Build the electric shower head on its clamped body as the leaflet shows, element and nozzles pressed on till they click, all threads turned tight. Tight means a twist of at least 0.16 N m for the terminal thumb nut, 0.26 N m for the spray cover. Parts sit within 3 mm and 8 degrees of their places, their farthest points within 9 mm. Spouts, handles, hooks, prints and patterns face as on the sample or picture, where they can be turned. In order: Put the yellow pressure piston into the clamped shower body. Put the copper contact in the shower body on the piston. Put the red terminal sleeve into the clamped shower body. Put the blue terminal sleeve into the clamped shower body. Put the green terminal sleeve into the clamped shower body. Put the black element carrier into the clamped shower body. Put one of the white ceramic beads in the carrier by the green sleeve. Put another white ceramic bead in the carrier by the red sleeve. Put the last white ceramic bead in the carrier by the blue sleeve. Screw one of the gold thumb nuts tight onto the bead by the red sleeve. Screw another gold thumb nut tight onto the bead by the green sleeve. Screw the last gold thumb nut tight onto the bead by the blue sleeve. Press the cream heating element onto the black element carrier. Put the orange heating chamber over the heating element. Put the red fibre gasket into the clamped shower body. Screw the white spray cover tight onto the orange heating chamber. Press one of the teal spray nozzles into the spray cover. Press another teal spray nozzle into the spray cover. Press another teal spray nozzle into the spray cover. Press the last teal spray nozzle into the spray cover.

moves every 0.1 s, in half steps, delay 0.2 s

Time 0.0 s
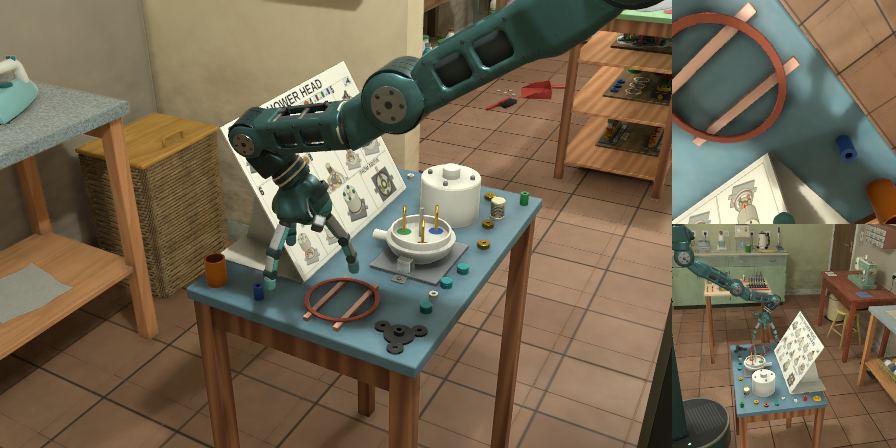C529 R481665521500600500402500520148t500416653i573542653m427542653e518584496

hold
R499500502500492500500t500506500i495497500m505497500
R498500503500480500500t500512500i490494500m510494500
R496500507500466500500t500511500i490494500m510494500
R498498512500454500500t500508500i491495500m509495500
R500492521500448500500t500506500i491495500m509495500
R505488528500446500500t500505500i491495500m509495500
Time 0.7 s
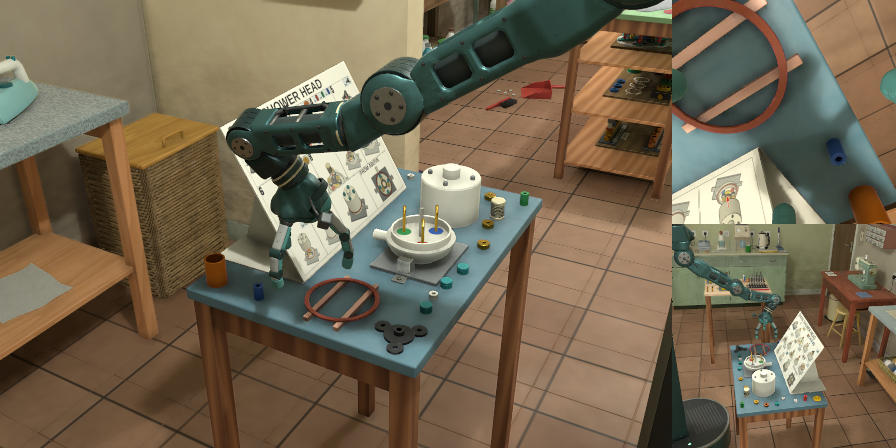C529 R480665522500600500400500497125t500429653i561535653m439535653e518585495

R509482533500446500500t500506500i491495500m509495500
R516474537498446499500t500507500i491495500m509495500
R523466541500446500500t500508500i490494500m510494500
R534458542500446500500t500508500i490494500m510494500
R545450539500448500500t500508500i490494500m510494500
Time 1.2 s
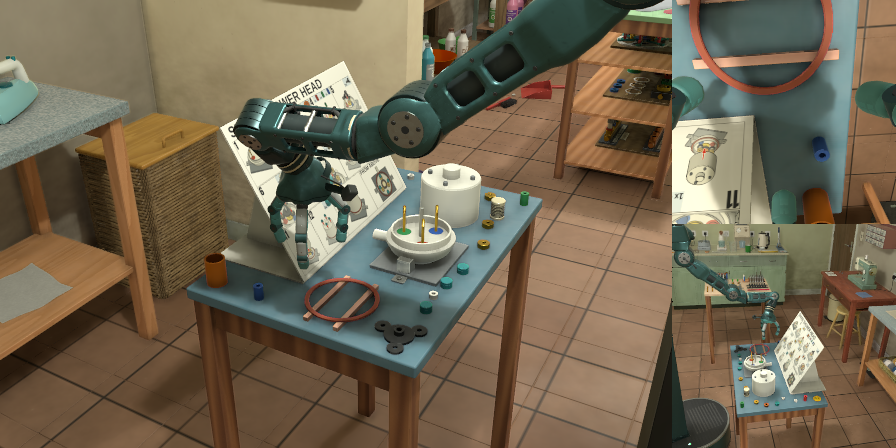C529 R483659532500600499414500449096t500440653i547527653m453527653e526594493

R551444536502452501500t500508500i490494500m510494500
R556442531502454501500t500508500i489494500m511494500
R558440531502456501500t500510500i489494500m511494500
R557442532502458501500t500512500i489493500m511493500
R556444534501458498500t500512500i489493500m511493500
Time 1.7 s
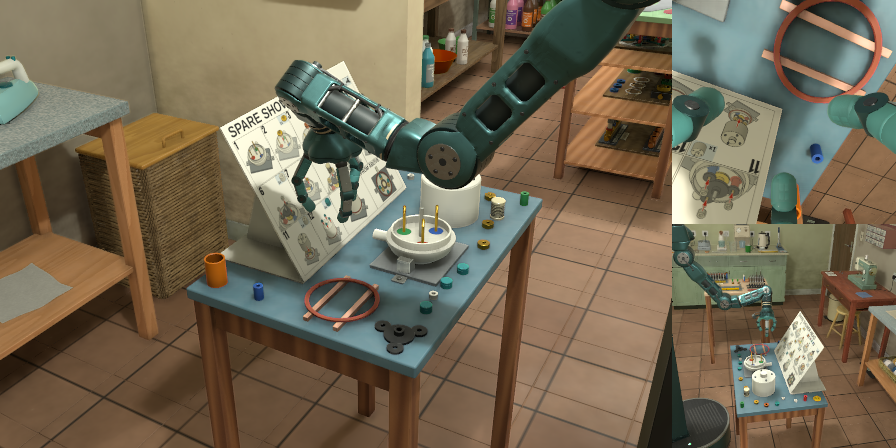C529 R497644541499600500444499417062t500453653i531518653m469518653e540605491

R557446537501456498500t500513499i490494499m510494499
R559446538500454500500t500513499i494497499m506497499
R560448536500456500500t500513500i496498500m504498500
R561448534499458497500t500501499i498499499m502499499
R561448530501460498500t500508497i486492494m514492494
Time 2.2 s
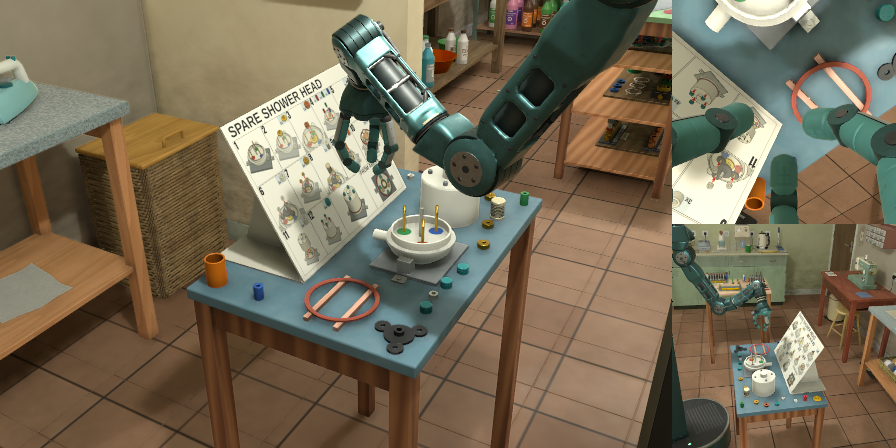C529 R512630551499600500481500402030t500474652i519511652m481511652e549608495

R559450526500464500500t500503500i499500500m501500500
R553458521499470502500t500502501
R545464518498476503500t500501502
R534474512500482504500t500507497i492495496m508495496
R523482508501488503500t500515492i481489488m519489488
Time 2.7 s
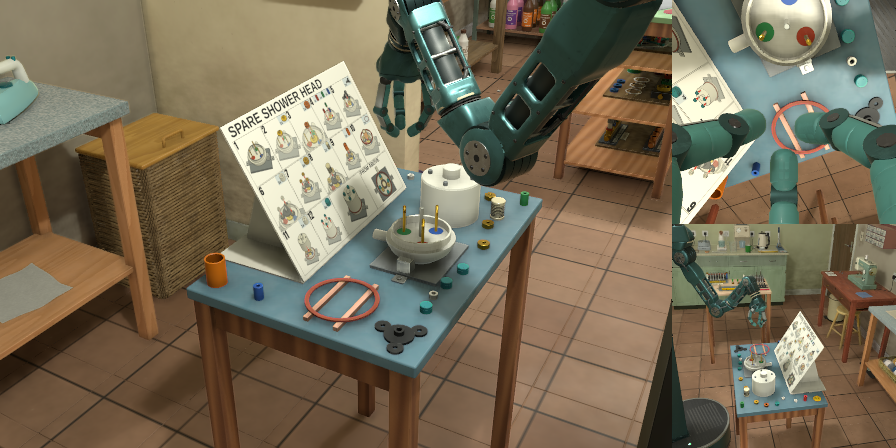C529 R527617557498600500512500401023t500478652i516509652m484509652e556607502

R511490504499492502500t500499501i503502501m497502501
Rt500494504
hold
hold
B500500499
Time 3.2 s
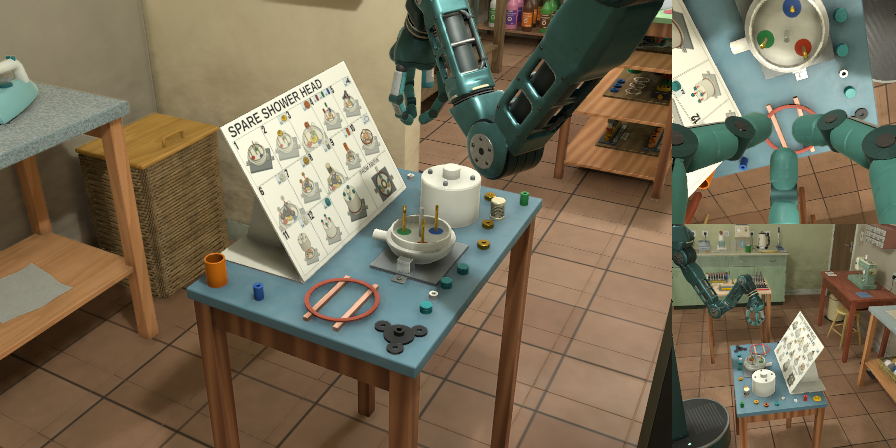C529 R530615559497600499518500402021t500480652i516509652m484509652e557607504

B499500492
B497500480
R502500501 B495500465
B493500453
R505500503 B492500442
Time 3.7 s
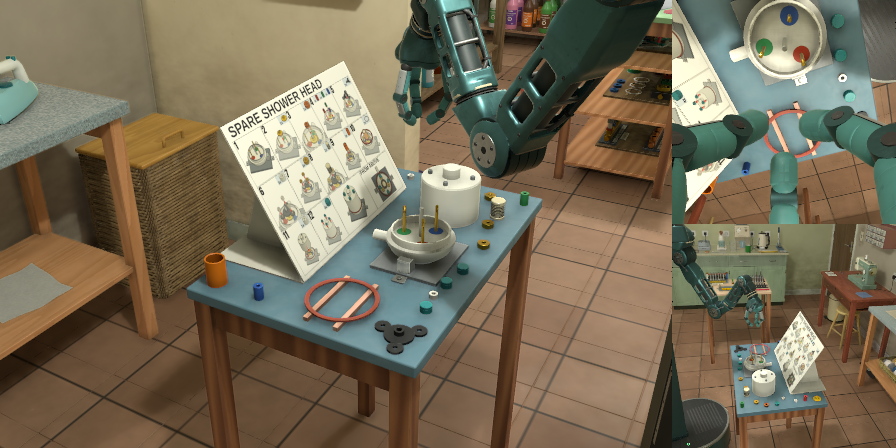C529 R536615562497600499513500401023t500480653i517510652m483510652e561606506

B491501434
B490501427
B490501424
B490501424
B489501425
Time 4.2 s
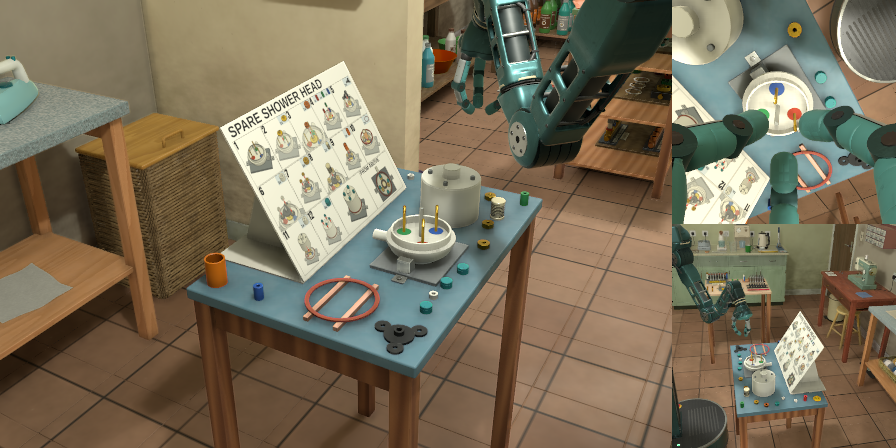C529 R569615573497600500488500401023t500480653i517510652m483510652e578606512

B490501429
B491501435
B492501445
B493500456
B496500469
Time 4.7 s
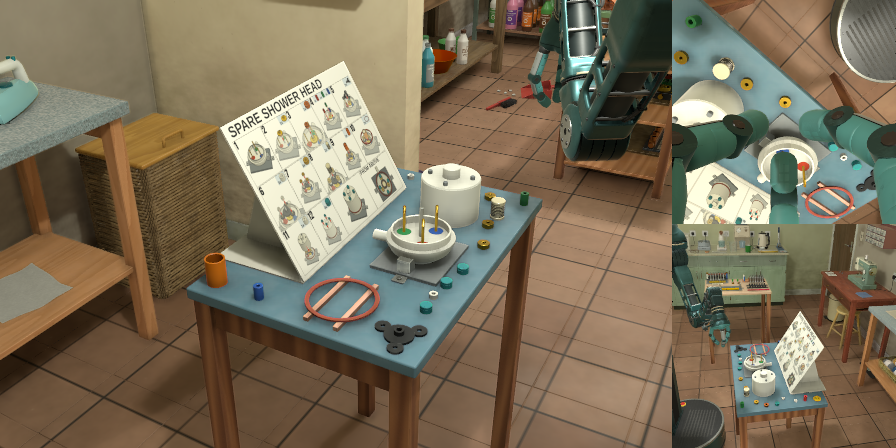C529 R603615576496600501464500407023t500480653i517510652m483510652e597606515

B498500482
R496500500 B499500492
R494500501 B500500491
B500500482
R502500500 B500500469
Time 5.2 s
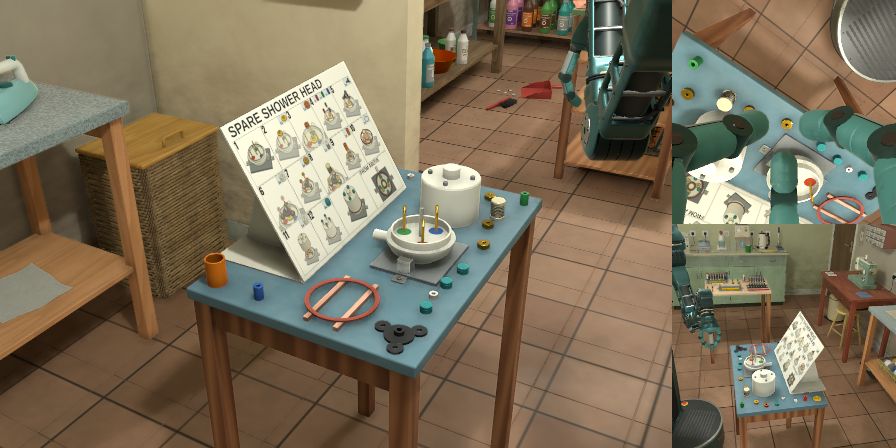C529 R612615575497600501457500410023t500480653i517510652m483510652e602607514

B500500459
B500500449
B500500441
B500500433
R500500500 B500500428
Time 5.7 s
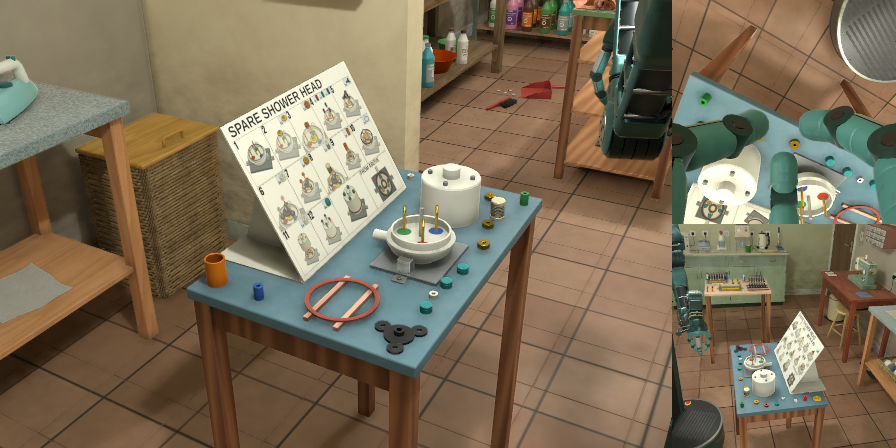C529 R631615573497600502443500418023t500480653i517510652m483510652e611607515

R502500499 B500500424
B500500421
R502498499500502500500 B500500420
B500500420
B500500422
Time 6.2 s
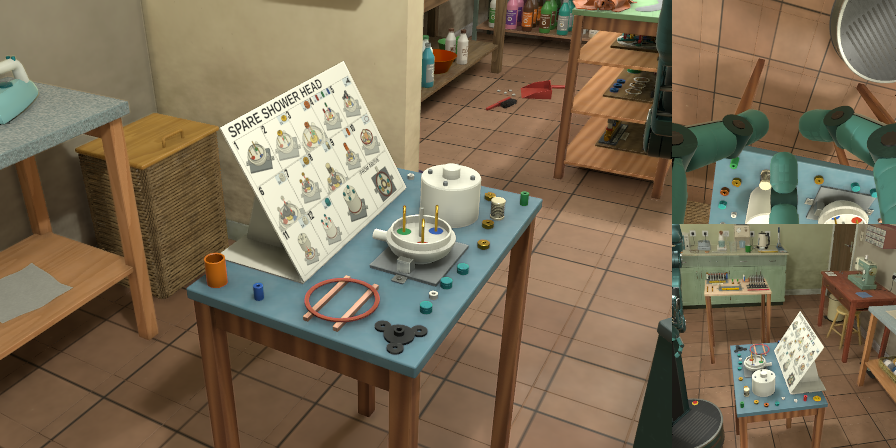C529 R664615562498600502422500437023t500480653i517510652m483510652e629606512

B500500426
B500500432
B500500439
R497500500 B500500446
B500500456
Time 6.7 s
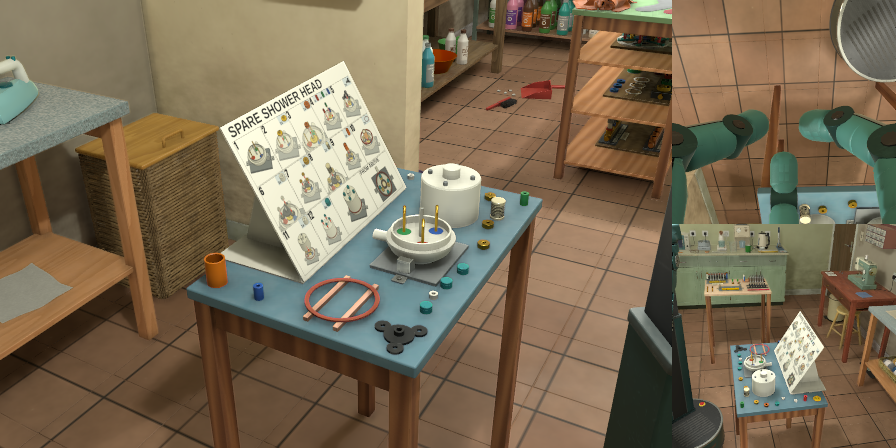C529 R691615545498600503408500460023t500480653i517510652m483510652e643606506

B500500466
R499500502 B500500477
B500500488
R498500503500498500500 B503500497
B511500501
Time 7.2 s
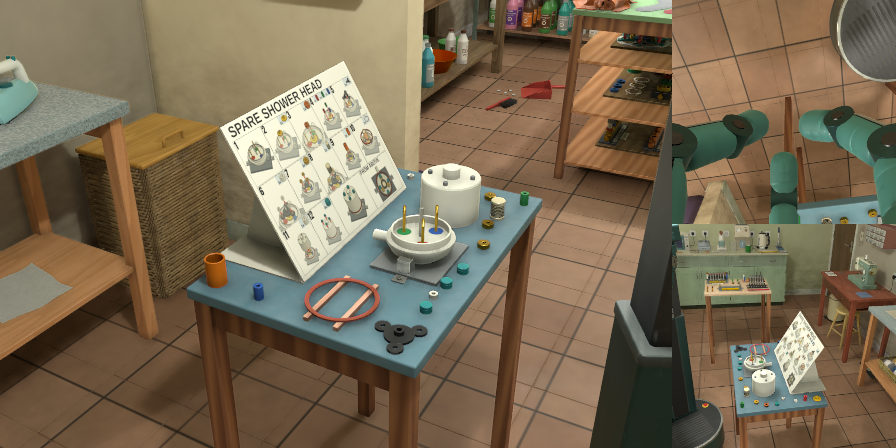C529 R700615535499600503404500471023t500480653i517510652m483510652e649606502

B522500501
B534500501
B543500500
B552500500
B558500500
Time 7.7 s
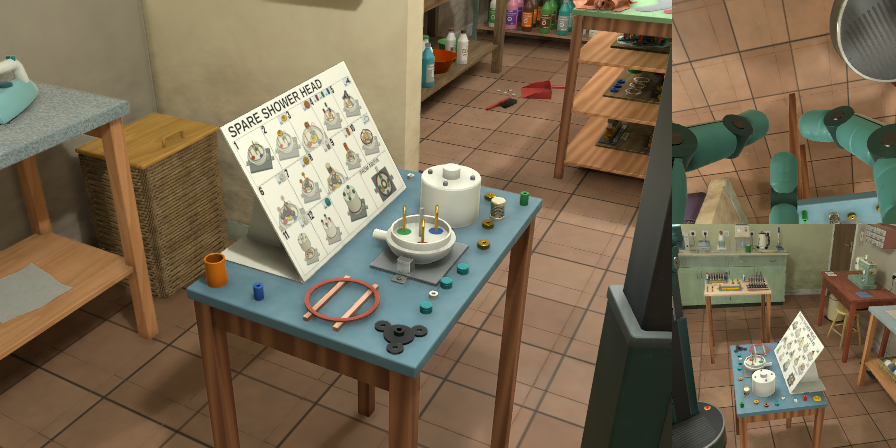C529 R701615548499600504405500470023t500480653i517510652m483510652e650606515

B563500500
B567500500
B568500500
B568500501
B565501501
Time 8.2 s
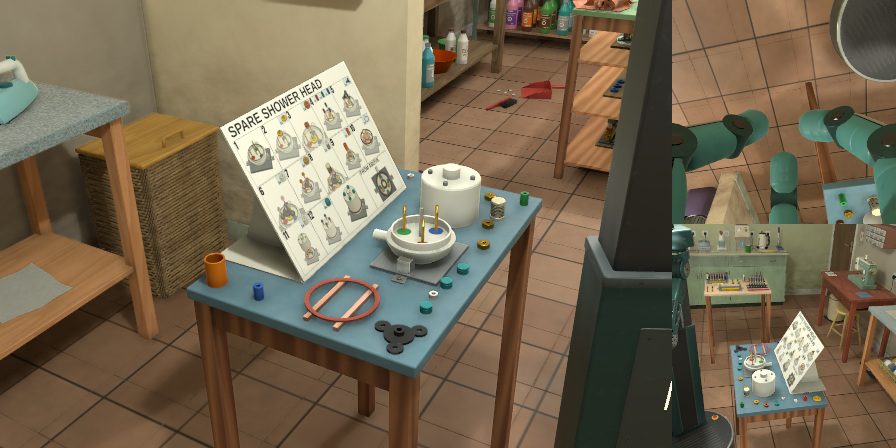C529 R703615582499600503405500470023t500480653i517510652m483510652e652606549

B561501500
B555500499
B547500498
B538500500
B528500500
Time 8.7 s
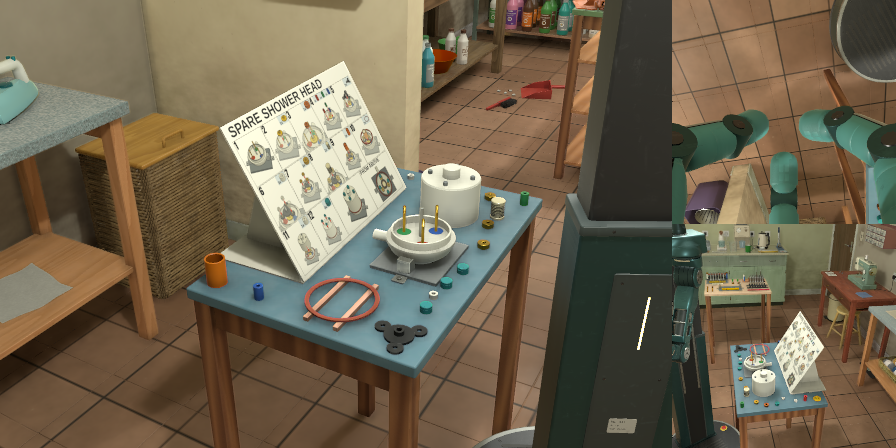C529 R706615612499600503405500470023t500480653i517510652m483510652e654606575

B517500500
hold
B501500505
B500500512
B500500520
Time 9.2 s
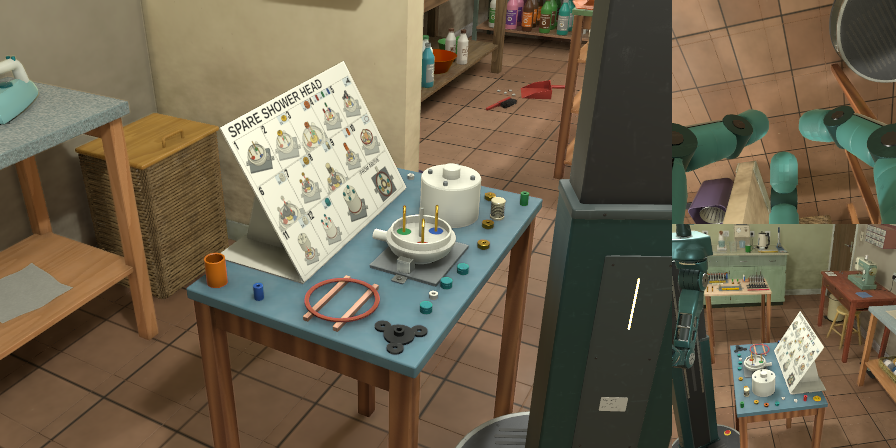C529 R706615623499600503405500470023t500480653i517510652m483510652e655606588

B500500527
B500500535
B500500541
B500500547
R497498497 B500500553
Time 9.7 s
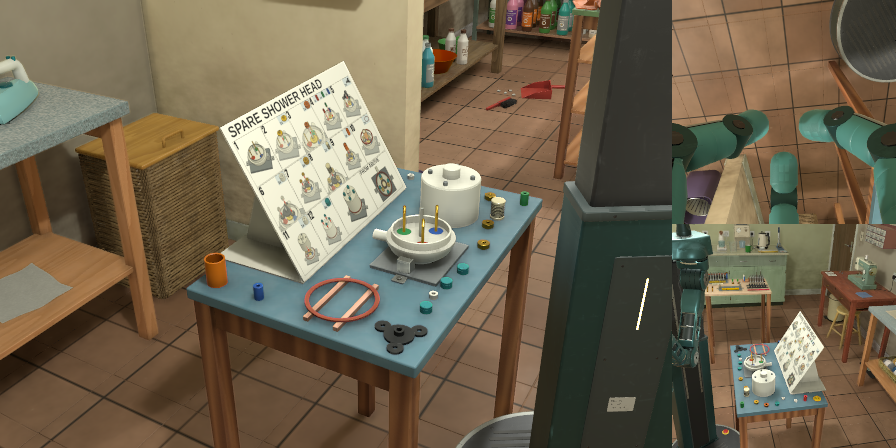C529 R697615632498600503409500460023t500480653i517510652m483510652e650606592

B500500559
B500500564
R500502503 B500500569
B500500573
B500500577
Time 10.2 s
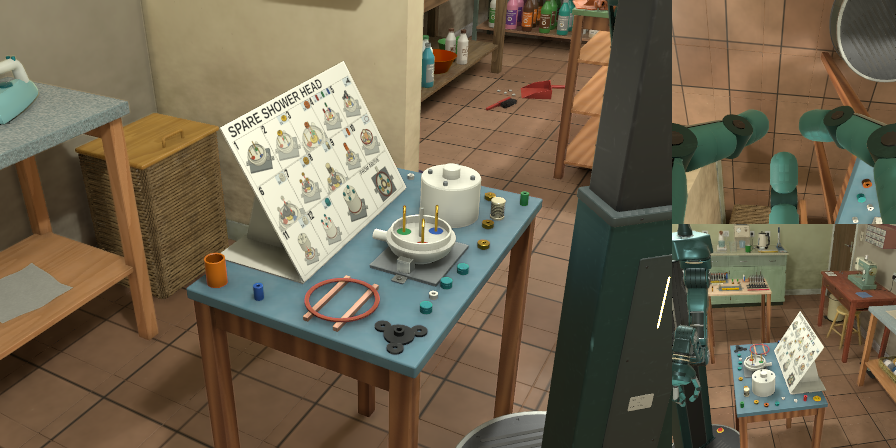C529 R675615647498600503420500440023t500480653i517510652m483510652e637606598

R499498498 B500500580
B500500582
B500500584
B500500585
B500500586
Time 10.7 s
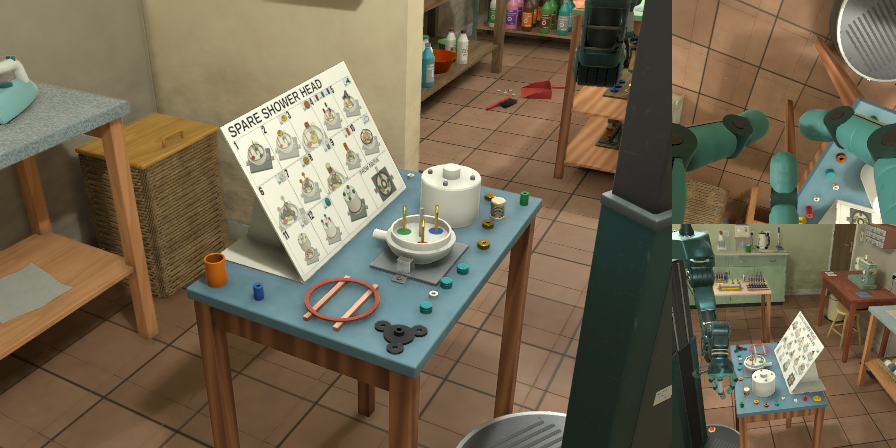C529 R641615659497600502441500419023t500480653i517510652m483510652e620606601

B500500586
B500500585
B500500583
B500500581
B500500579
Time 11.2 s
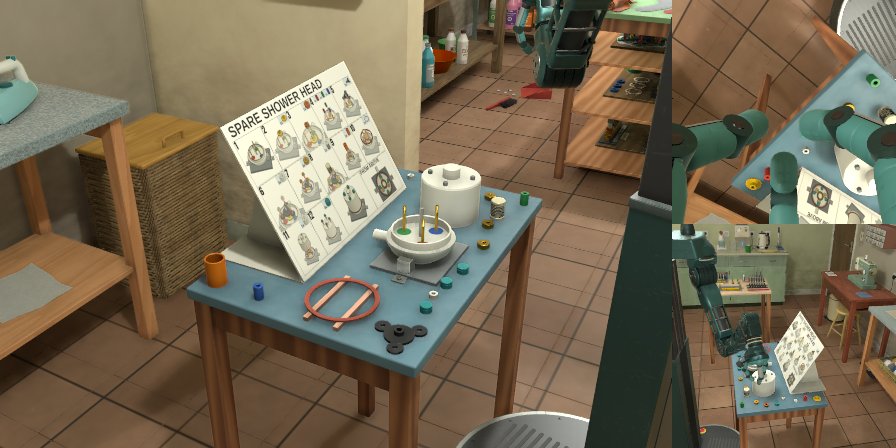C529 R603615660497600501469500405023t500480653i517510652m483510652e600606599

B500500575
B500500570
B500500565
B500501560
B500501555
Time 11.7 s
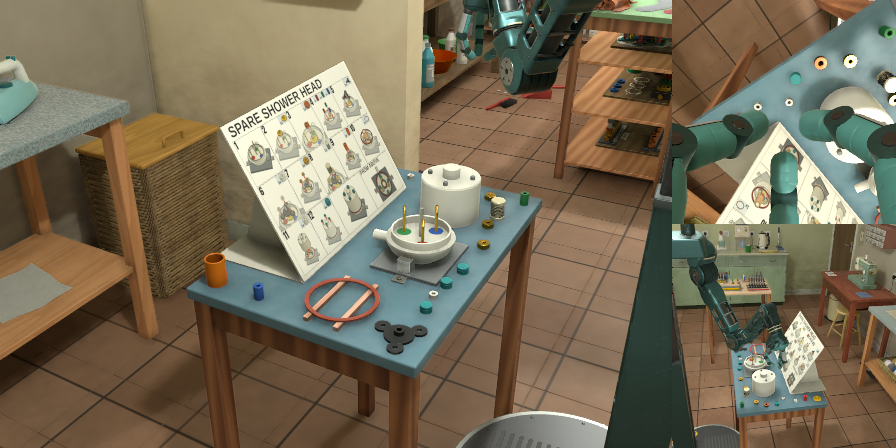C529 R571615652497600500496500400023t500480653i517510652m483510652e585606593

B500501549
B500501542
R502500501 B500501536
B500501528
B499501521
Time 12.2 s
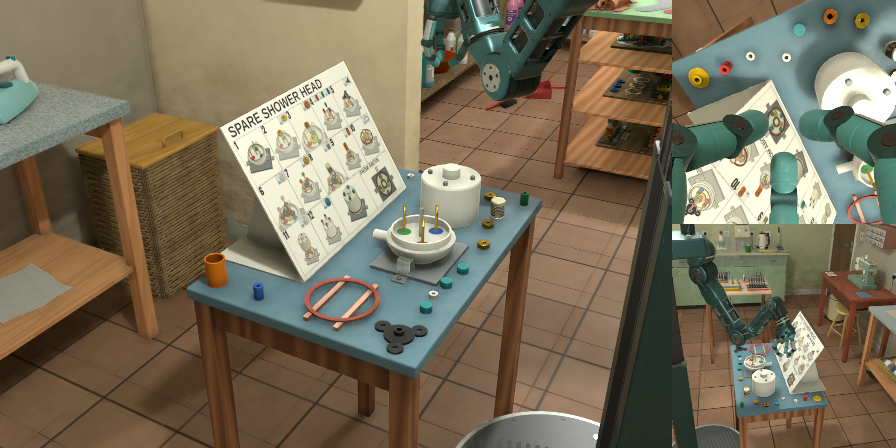C529 R552615642497600499513500401023t500480653i517510652m483510652e577606586

B499501514
R502500501
hold
hold
hold
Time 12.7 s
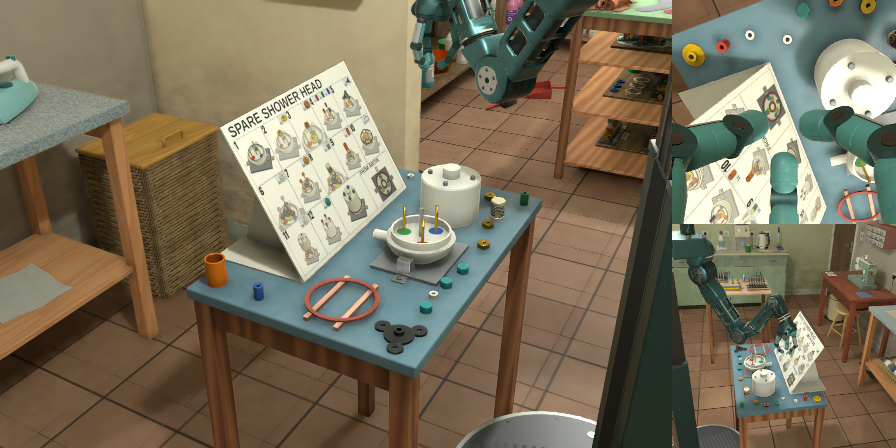C529 R548615639497600499518500402023t500480653i517510652m483510652e575606584

hold
R500502500 B500500500
R500510500e500512500
R500526500e500526500
R500540500e501540498
R500550500e503546495
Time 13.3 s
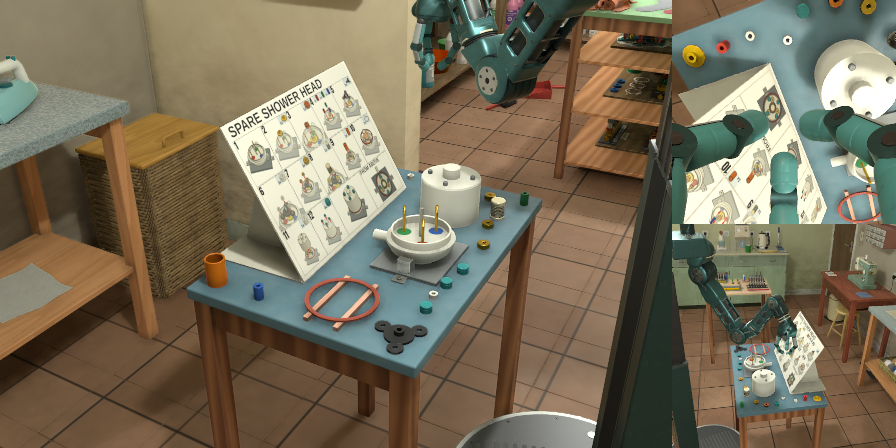C529 R548617639497600499518500402023t500480653i517510652m483510652e575609584

R500550500e503546495
R500544500e501542498
R500540500e500540500
R500538500e500540500
R500538500e499540502
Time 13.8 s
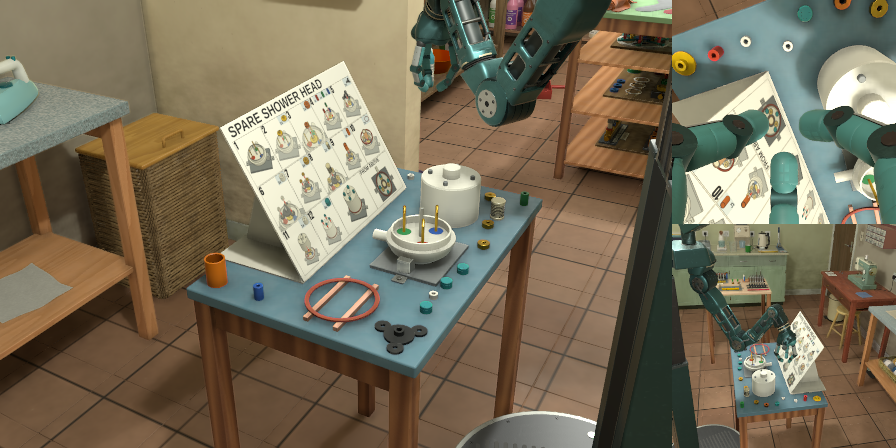C529 R548629640497600499518500402023t500480653i517510652m483510652e576621583

R500542500e500542500
R501542498e500542500
R499540497e500542500
R498534499e498538503
R500522500e495530509
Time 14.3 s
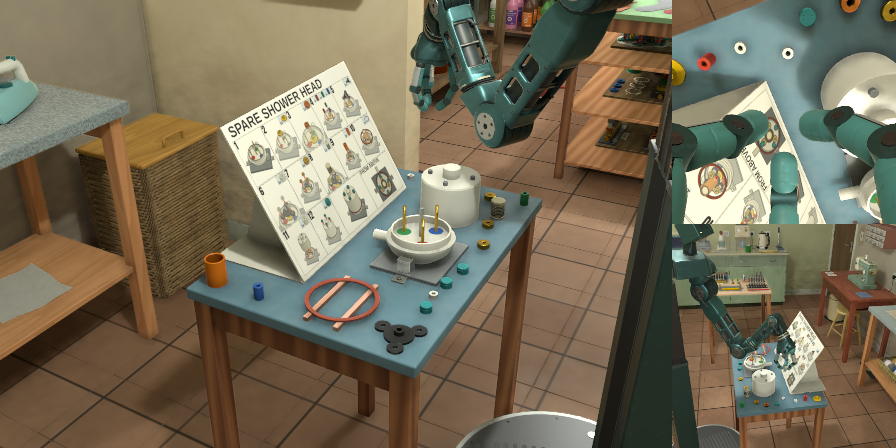C529 R548640639497600499518500402023t500480653i517510652m483510652e576632583

hold
hold
R500500500
hold
hold
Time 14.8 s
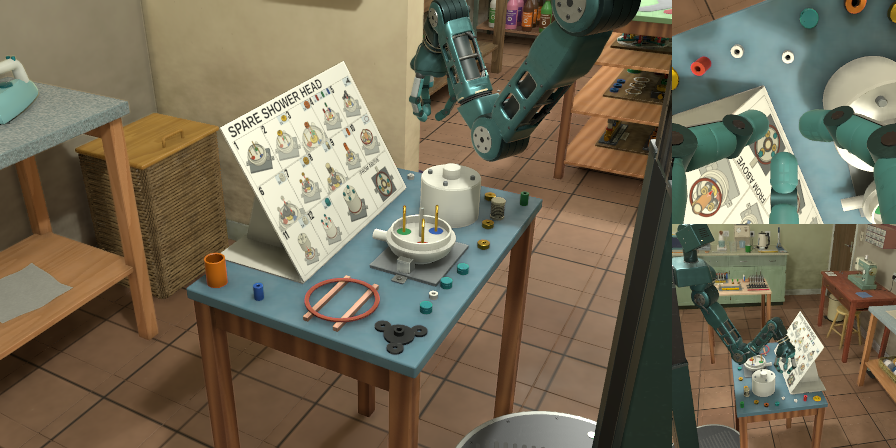C529 R548644640497600499518500402023t500480653i517510652m483510652e575636585

R494510510501500498500
R490518522500500496500
R484530541500498496500
R477542558502498497500
R465554570503496499500
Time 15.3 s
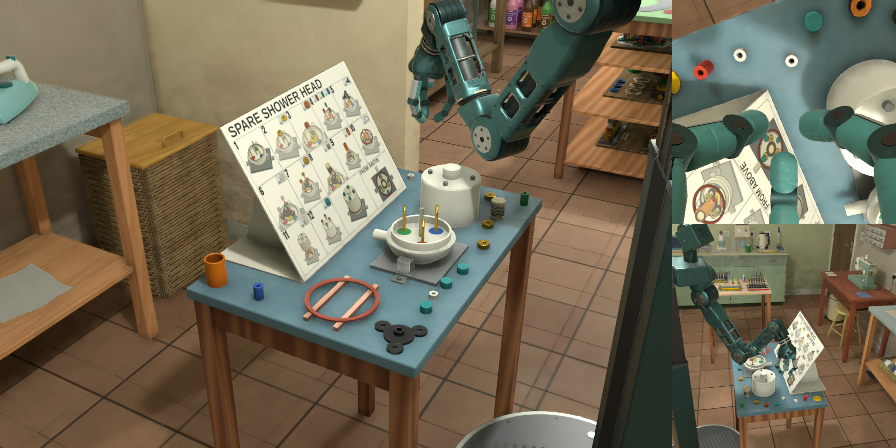C529 R547647643499600499518499402023t500480653i517510652m483510652e574635585

R455562573503494499500
R441568568502490501500
R432570560502486501500
R423566548502482501500
R417560538503480504500
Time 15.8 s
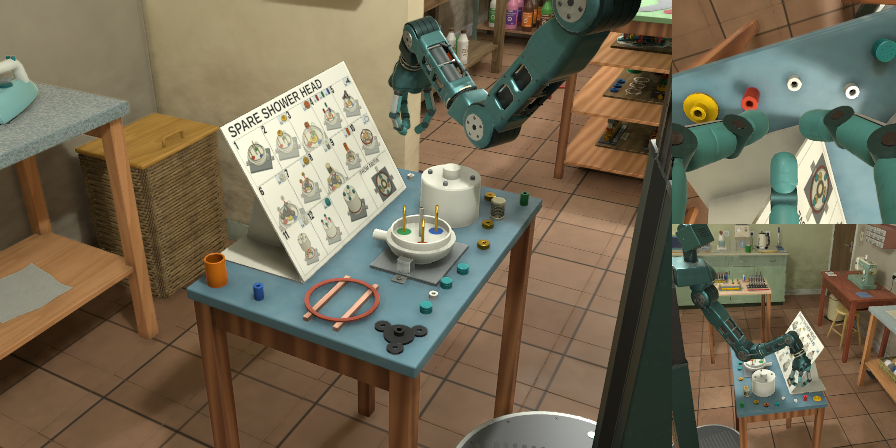C529 R535662660500600499524499403023t500480653i517510652m483510652e569629592

R422552525503482504500
R436546517502486505500
R458536509502490505500
R482528504502494505500
R496516500
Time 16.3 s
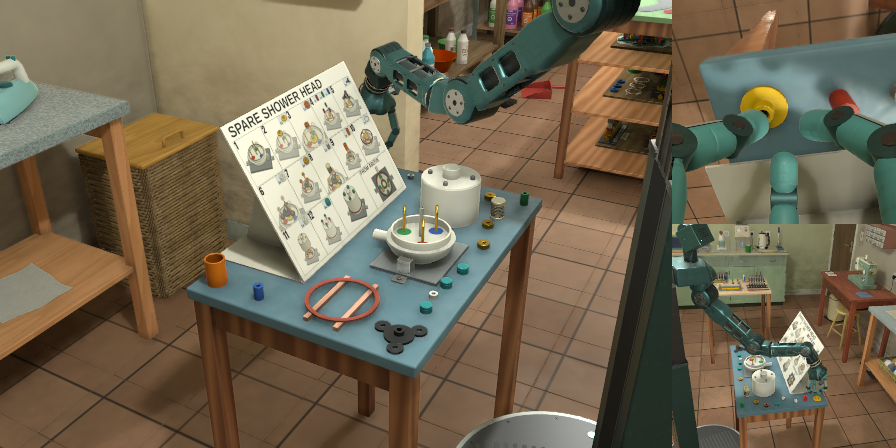C529 R516677668499600499538499408023t500480653i517510652m483510652e561619598

R500506500501500503500
hold
hold
R497510501
R497520501
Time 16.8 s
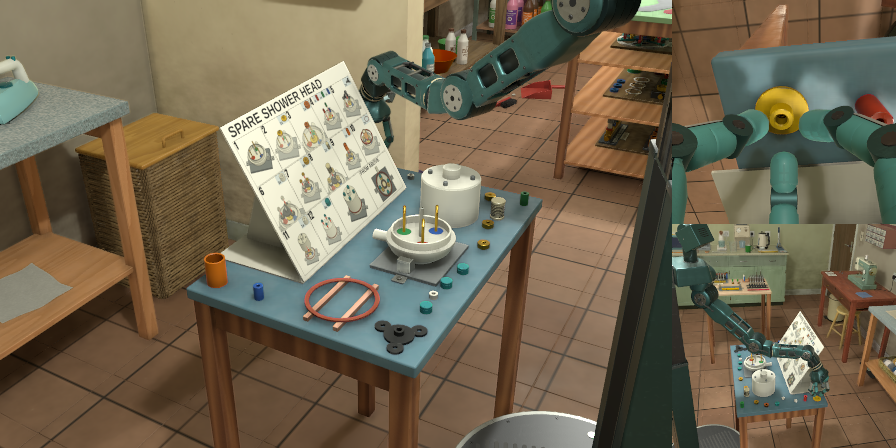C529 R515680669497600499540501408023t500480653i517510652m483510652e561619598

R497524501
R497522501
R500520500
R500518500
hold
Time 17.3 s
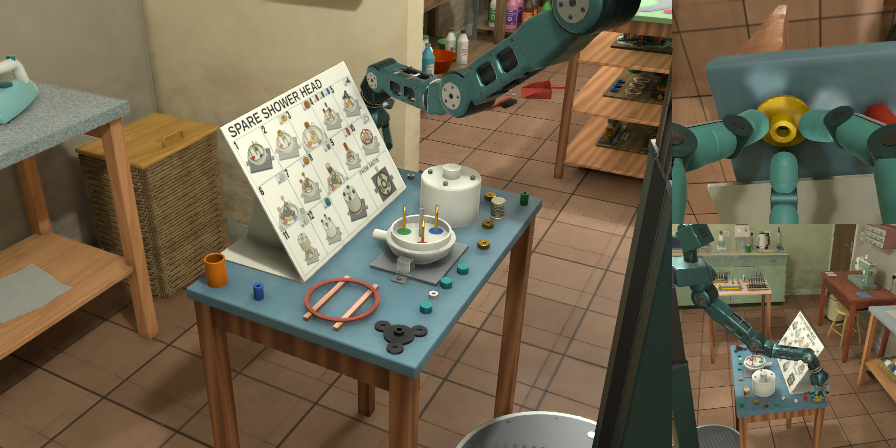C529 R515685669497600499540501408023t500480653i517510652m483510652e560618599

hold
hold
R501504498i502501502
R501500498
Ri503502502
hold
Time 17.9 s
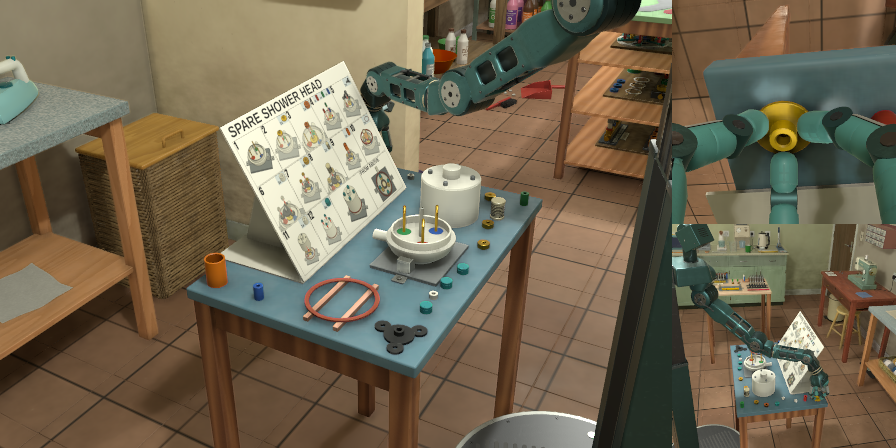C529 R515686669497600500540501408023t500480653i516509652m483510652e560618599

hold
Rt500505500i496498500m504498500
hold
Rt500505500i496498500m504498500
Rt500506500i496498500m504498500
Rt500501500i499500500m501499500
Rt500504497i495497497m505497497
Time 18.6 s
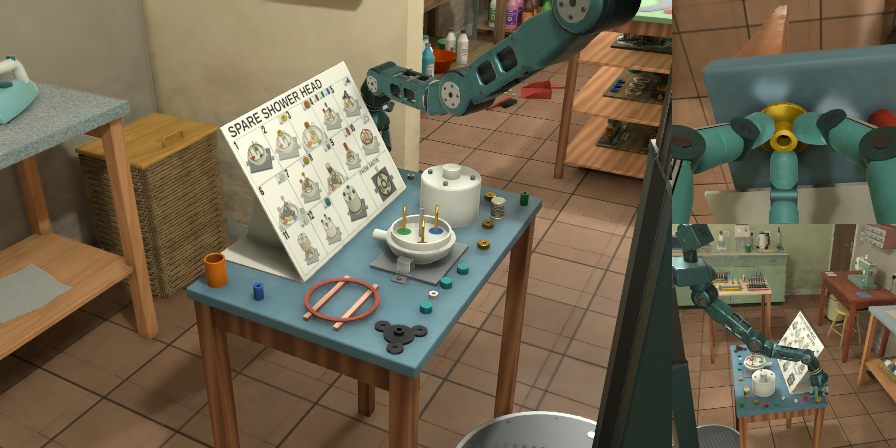C529 R515686669497600499540501408015t500485653i513508652m485508653e560618599

Rt500507496i491495495m510494494
Rt500508496i491495495
Rt500507497
hold
hold
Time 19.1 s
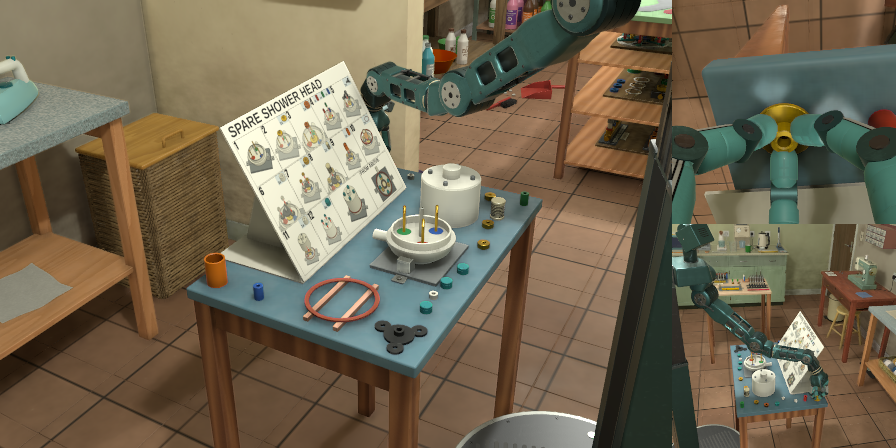C529 R515686669497600499540501408012t500486652i512507652m486508652e560618599

R500488500
R503476499
R518462496499502497500
R540456490500506496500
R564454481500510496500
R578456470499514497500
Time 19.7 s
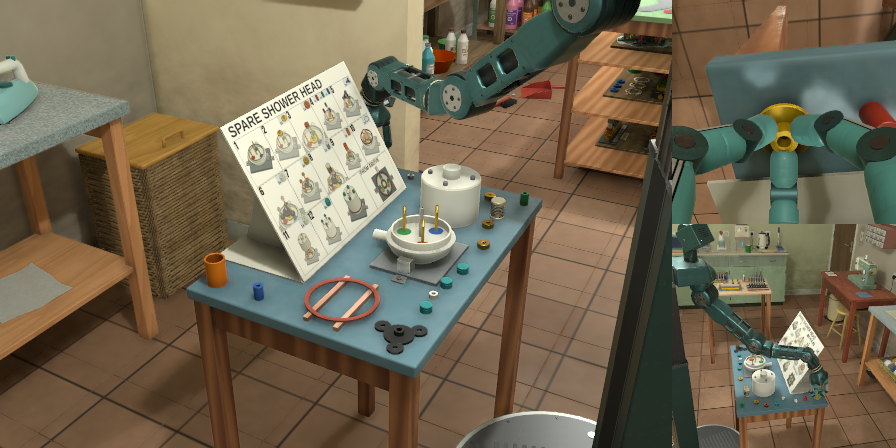C529 R517680668498600499539500408012t500486652i512507652m486508652e563622597

R578460454498514499500
R568464440498512499500
R540470419499504497500
R513474407499498497500
R490480398499492497500
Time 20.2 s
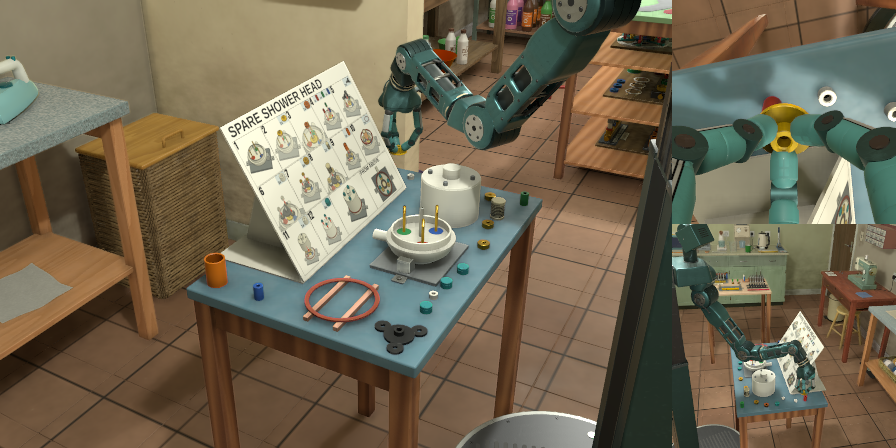C529 R536669657499600500529500404012t500486652i512507652m486508652e574635585

R480486397501492498500
R475492397
R474496399
R474502399497502498500
R474510399
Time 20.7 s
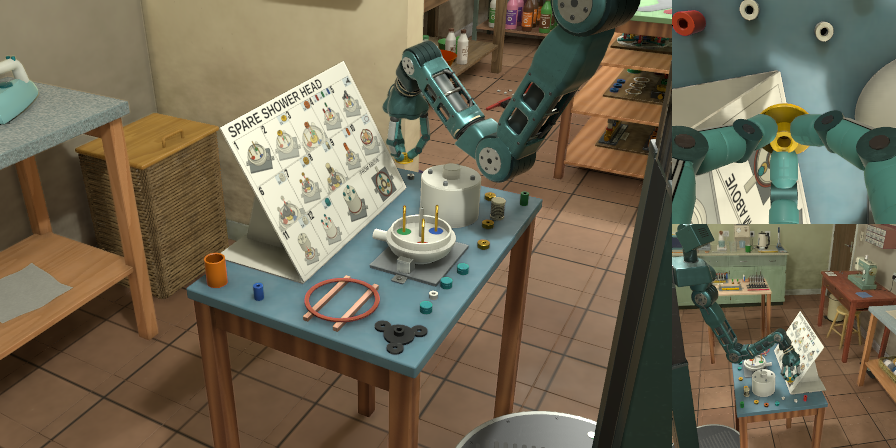C529 R533665630500600501533501406012t500486652i512507652m486508652e576643568

R478520400498502499500
R482528405498502499500
R492534420
R503536437499500502500
R510530457
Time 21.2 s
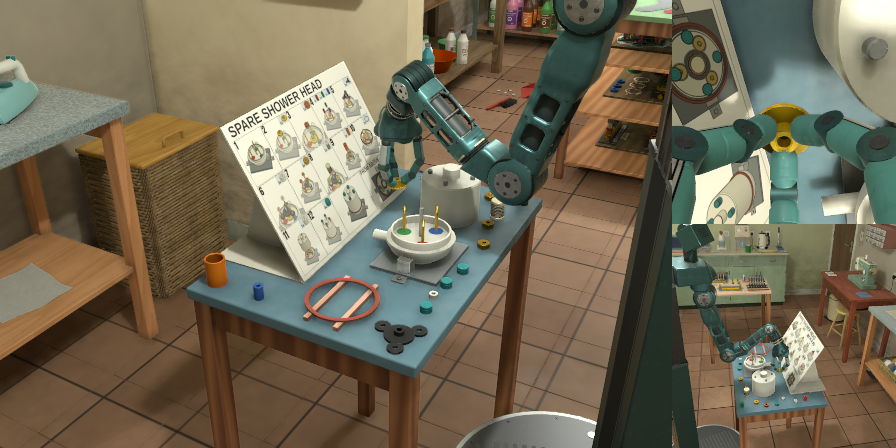C529 R527670604501600500531500405012t500486652i512507652m486508652e581647555

R510520474
R506510490499500502500
hold
hold
hold
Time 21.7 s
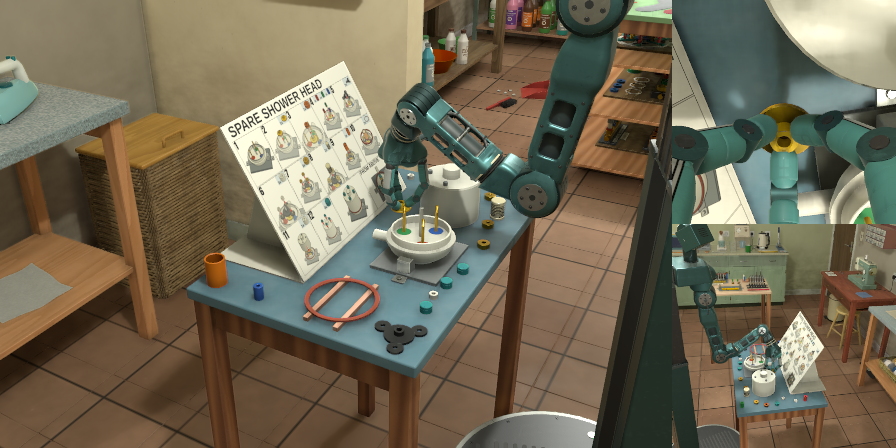C529 R529675595499600500531500405012t500486652i512507652m486508652e587648551

R500496500
R500482500e500482500
R500464500e500464500
R500452500t500506497i491496496m510495495e499454502
R500448500i491497496e496456503
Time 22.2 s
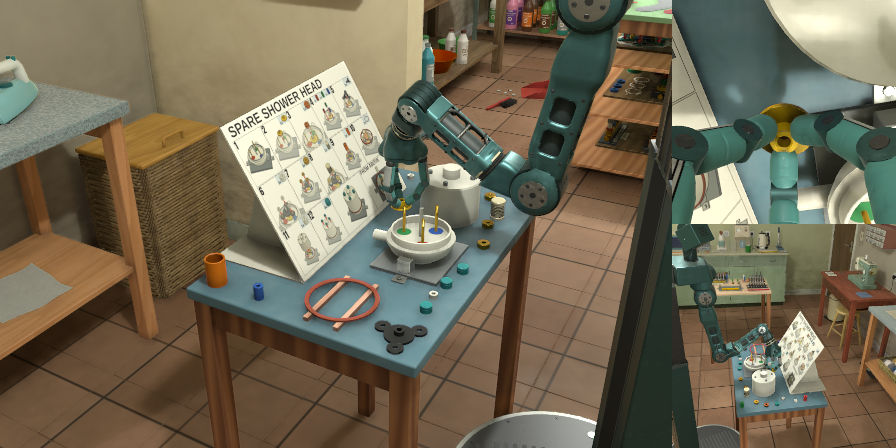C529 R529671595499600500531500405012t500486652i512507652m486508652e586644551

R500450500i491497496e496458503
R500458500i491497496e499458502
R500466500i491497496e503458499
R500476500i491497496e506462497
Ri491497496
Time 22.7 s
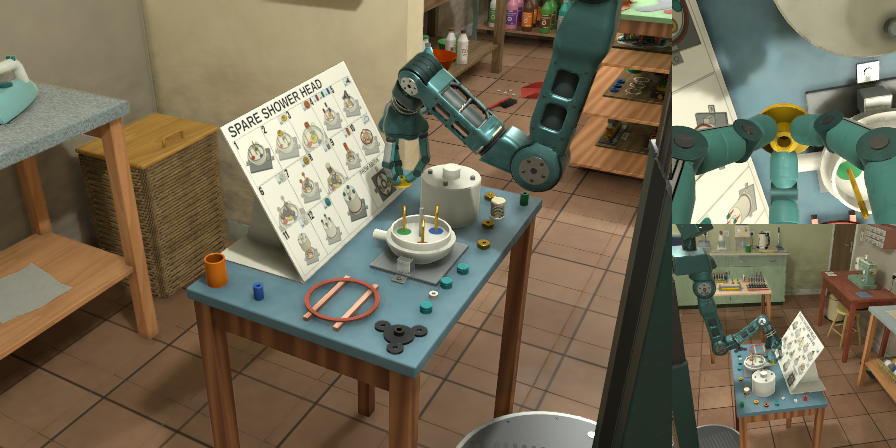C529 R529659595499600500531500405012t500486652i512507652m486508652e586633551

Ri491497496
Ri491497495
Ri491497495
Ri491497496
R502498497i492497496
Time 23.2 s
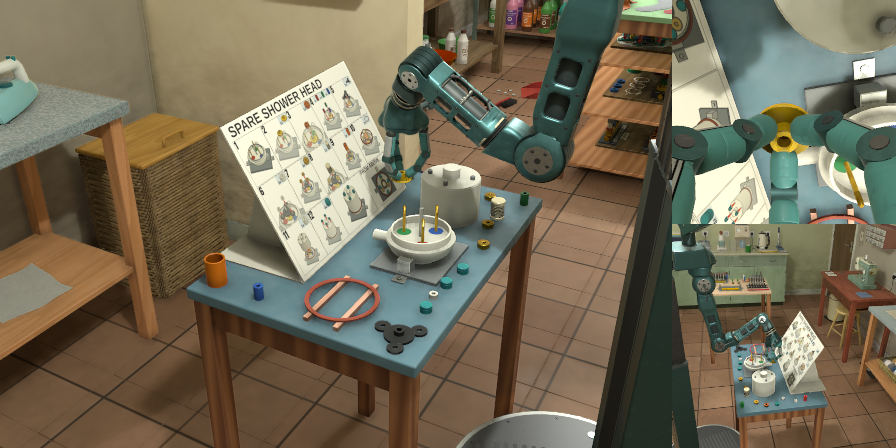C529 R529658595499600500531500405012t500486652i512507652m486508652e587630551

R505498487i492497496
R506496473i491497496
R508492457499500497500i491497496
R513490441499502497500i491497496
R517488425i491497496
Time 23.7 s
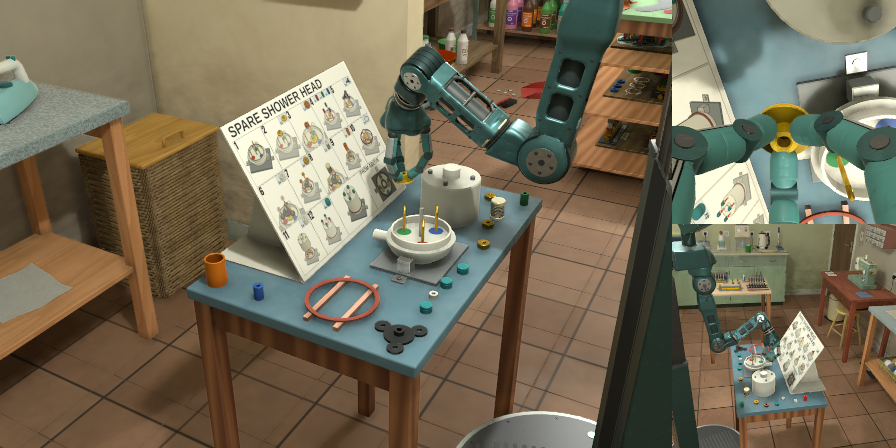C529 R530657590500600500531500405012t500486652i512507652m486508652e588631549

R517486416500504500500i491497496
R517486416i491497496m510495494
R515490424i491497496m510495494
R511494440498502499500i491497496m510495495
R507500458i491497496m510495495
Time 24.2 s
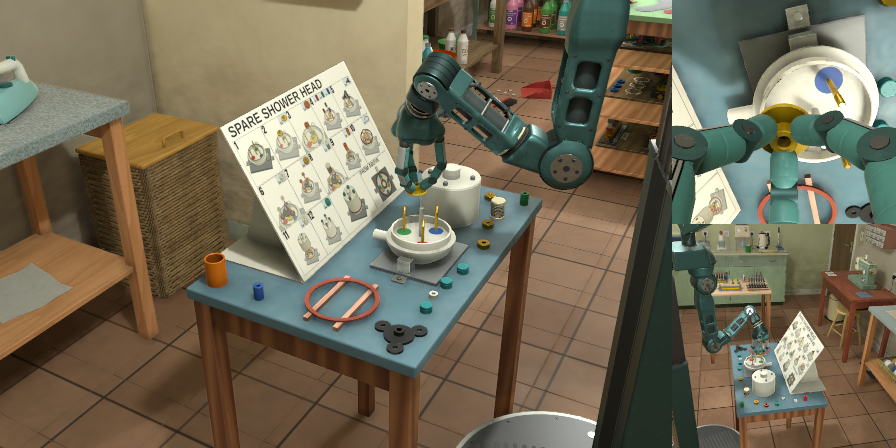C529 R534654569500600501529501404012t500486652i512507652m487508652e595631545

R505508478i491497496m510495495
R502512492i491497496m510495495
Ri491497496m510495495
R500504500i491497496m510495495
Ri491497496m510495495
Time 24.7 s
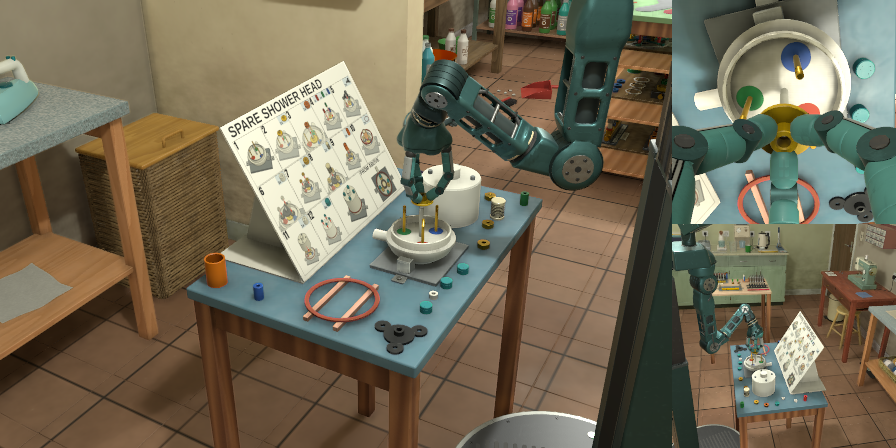C529 R536655563500600500528500404012t500486652i512507652m487508652e597631545

Ri491497496m510495495
R500502500i491497496m510495495
R500508500i491497496m510495495
R501516498i491497496m510495495
R501520498i491497496m510495495
R500528500501500503500i491497496m510495495
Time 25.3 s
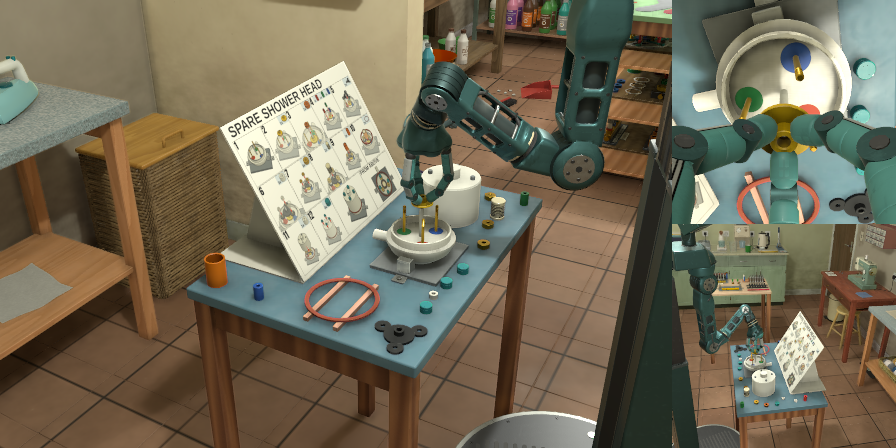C529 R536657563500600500528500404012t500486652i512507652m487508652e598631545

R500542500i491497496m510495495
R502552501500500500500i491497496m510495495
R500552500i491497496m510495495
R500546500i491497496m510495495
R500532500i491497496m510495495
